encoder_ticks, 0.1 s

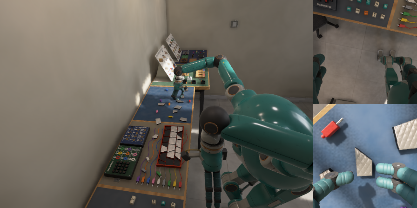R joints 86 116 -69 97 109 -77 -45, 420 -550 29, 0 1 -100, 66 75 1, 32, tips 0 -25 130, 12 24 131, -12 24 131. L joints 51 135 0 104 -44 99 -66, 368 378 266, 0 0 -100, 0 -100 0, 126, tips 0 75 145, 12 -74 147, -12 -74 147. Torso joints 350. Base. Camera 468 758 786, 9 -85 -52, -100 -5 -8
3026,3366,1258,3146,3293,1177,1533,32,0,-25,130,12,24,131,-12,24,131,2624,3580,2048,3233,1546,3178,1301,126,0,75,145,12,-74,147,-12,-74,147,350,0,0,2048

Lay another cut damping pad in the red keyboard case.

3024,3363,1255,3145,3292,1182,1533,32,0,-25,130,12,24,131,-12,24,131,2624,3580,2048,3233,1546,3178,1301,126,0,75,145,12,-74,147,-12,-74,147,350,0,0,2048
